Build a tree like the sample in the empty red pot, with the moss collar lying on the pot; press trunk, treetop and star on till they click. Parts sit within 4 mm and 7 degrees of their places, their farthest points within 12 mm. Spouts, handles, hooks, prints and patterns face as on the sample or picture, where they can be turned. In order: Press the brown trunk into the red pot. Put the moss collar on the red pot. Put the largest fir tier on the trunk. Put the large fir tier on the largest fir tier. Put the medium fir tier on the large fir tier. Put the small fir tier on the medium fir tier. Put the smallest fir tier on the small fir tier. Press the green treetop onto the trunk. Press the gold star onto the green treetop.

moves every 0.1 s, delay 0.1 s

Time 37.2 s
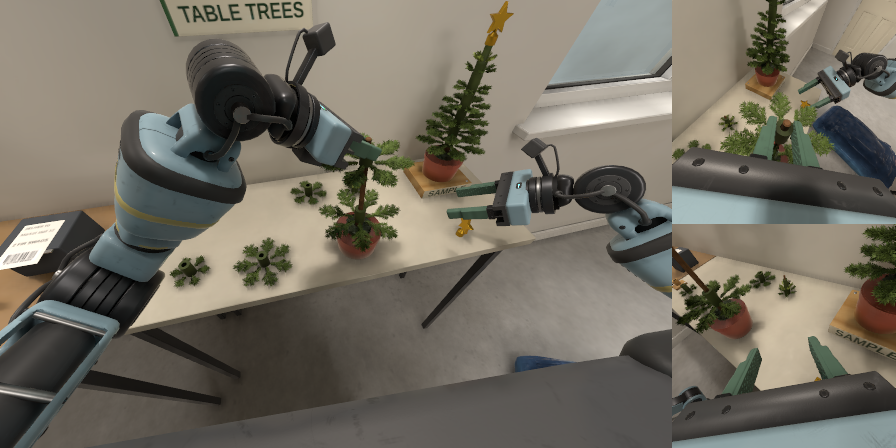C550 R566593340431558543553500585066e639577249 L516562333572555542550500413021e426579280 E492550

L500549499
L499543499
L500535500e498521485
L500523500
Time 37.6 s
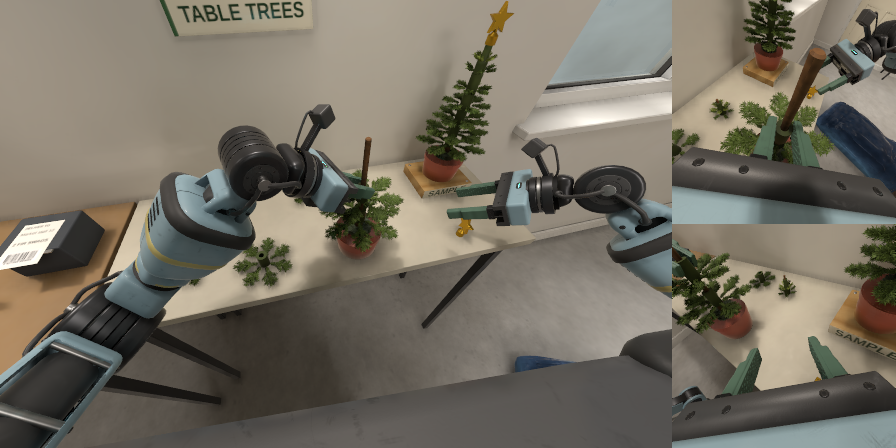C550 R566593340431558543553500585066e639577249 L516578333572555542550500413021e423590273 E492550

L500513500
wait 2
L500503500
hold
L500503500499500500518
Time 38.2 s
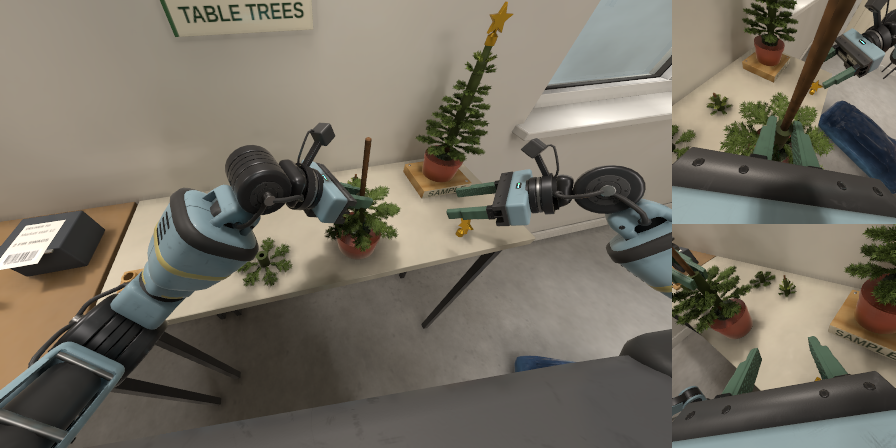C550 R566593340431558543553500585066e639577249 L516580333572555542550500413021e423592271 E492550

hold
hold
hold
hold
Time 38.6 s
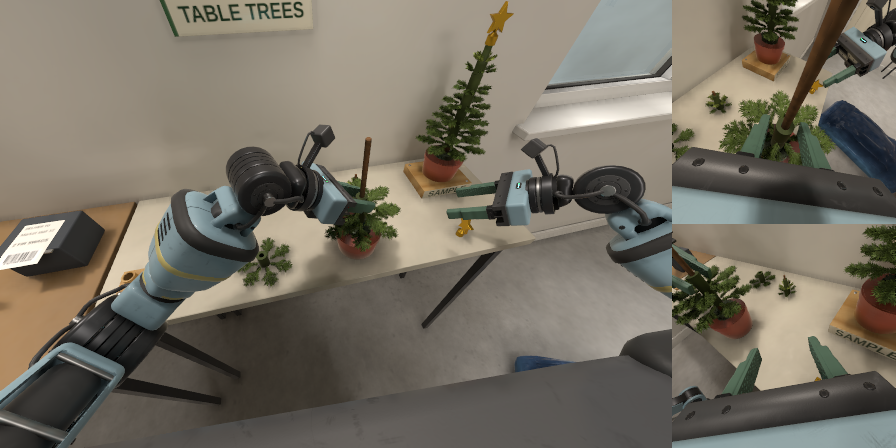C550 R566593340431558543553500585066e639577249 L516581333572555541550500413039e423592271 E492550

hold
L490493495500500500504
L479487489500499500500
L466485485500496499500
L456488483499493498500
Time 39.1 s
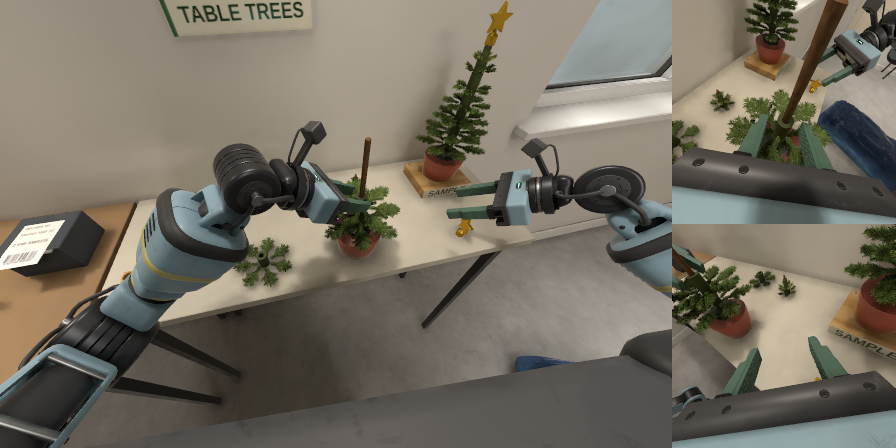C550 R566593340431558543553500585066e638577248 L510578330572555543551500414043e416592269 E492550

L450495483499492498500
L448505484499491499500
L450515486499491500500
L452523488499490501500
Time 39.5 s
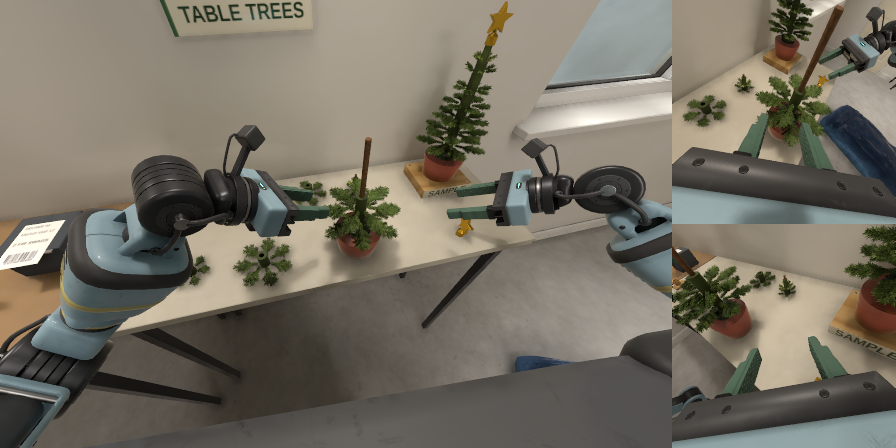C550 R566593340431558543553500585066e639577248 L488577323567554551562498421043e400595256 E492550

L455530490499489502500
L459536491499489502500
L464540494499488503500
L470540496499488503500
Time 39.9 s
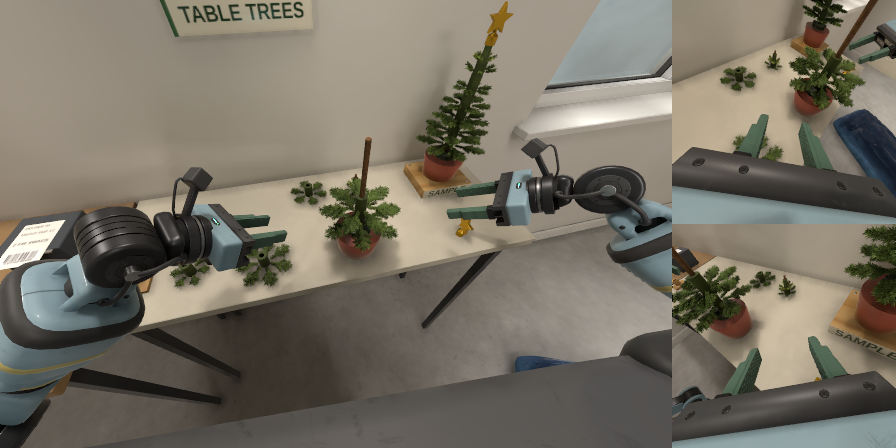C550 R566593340431558543553500585066e639577249 L469591319556556560574498433043e389599237 E492550

L479533499499491503500
L488523501499494502500
L495512501499496501500
R500500500
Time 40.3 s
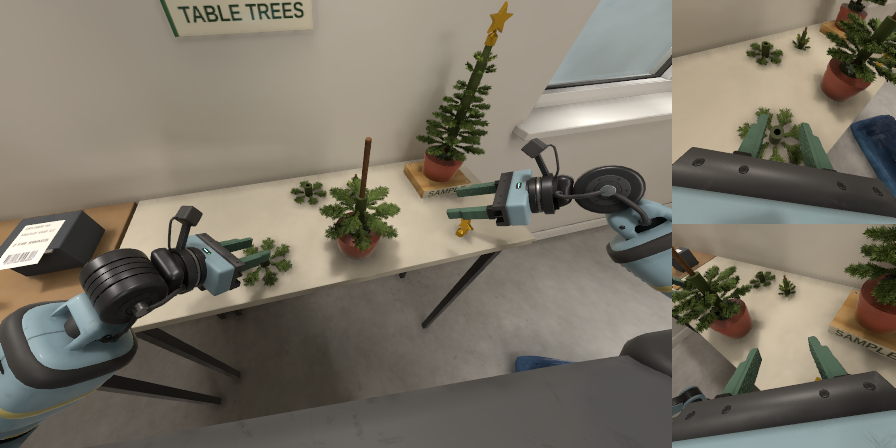C550 R566593340431558543553500585066e639577249 L461604318547559566582500442043e388602229 E492550

hold
L500500500
L500502500500500500496
L500509502
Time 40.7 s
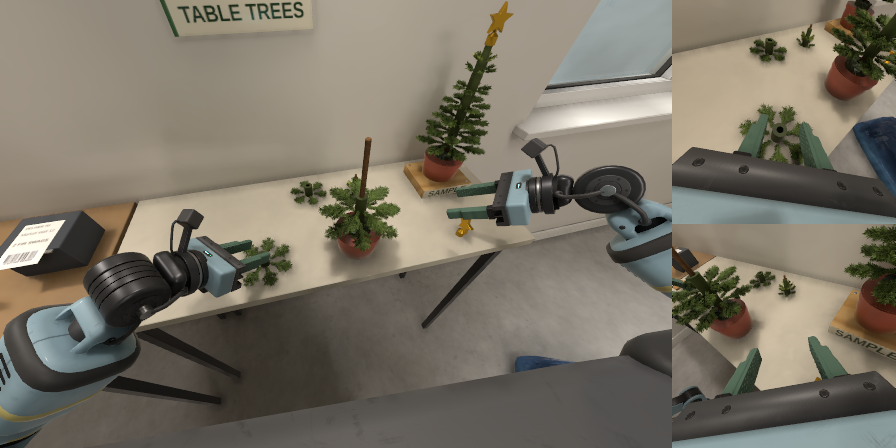C550 R566593340431558543553500585066e639577249 L461604318546559566582500443043e388602229 E492550

L501517505
L503519506
L503517505
L502510502
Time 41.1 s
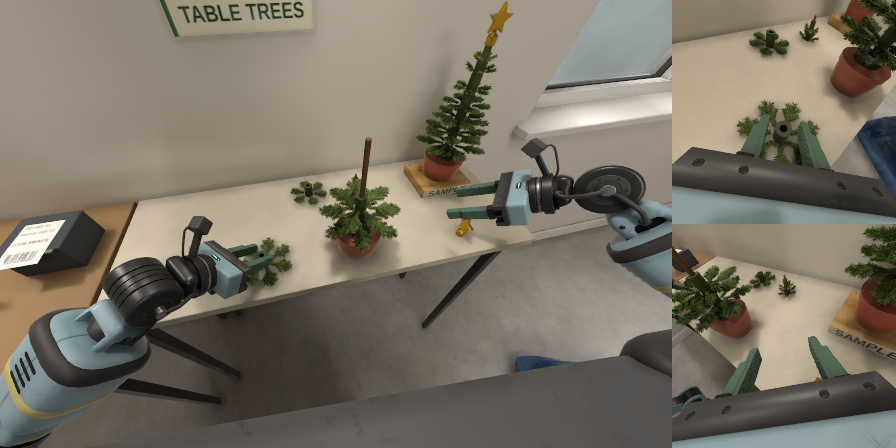C550 R566593339431558543553500585066e639577248 L462611321546559566582500443039e390605228 E492550

hold
hold
L500500500500501500478
hold
hold
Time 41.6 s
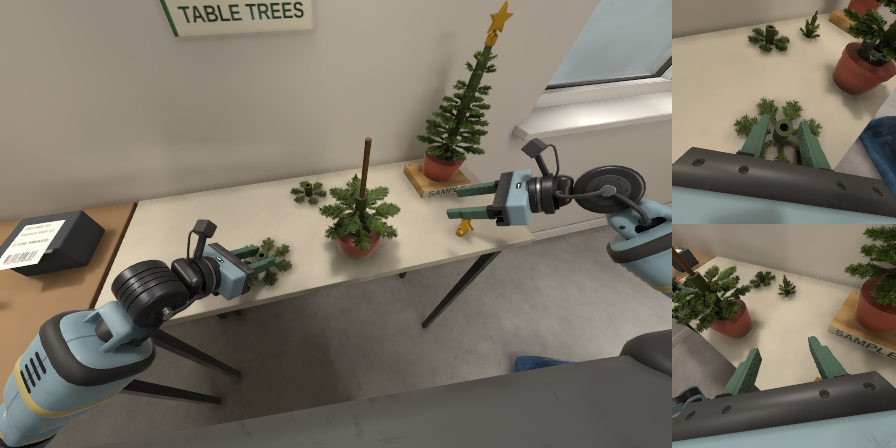C550 R566593340431558543553500585066e639577249 L462612321546559566582500442027e390605228 E492550

hold
L500497500
L500487499
L502474498
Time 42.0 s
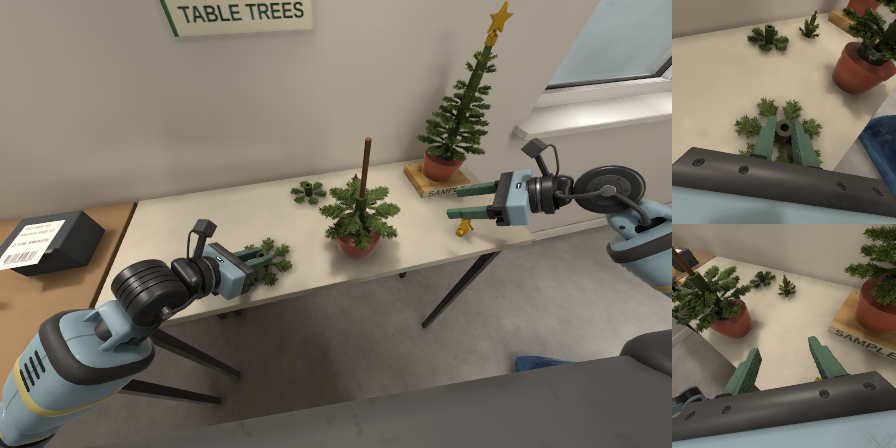C550 R566593340431558543553500585066e639577249 L462611321547559566582500442022e390604228 E492550

L508461497500501500500
L515452495500503500500
L520448495500504500500
L522448497500505500500
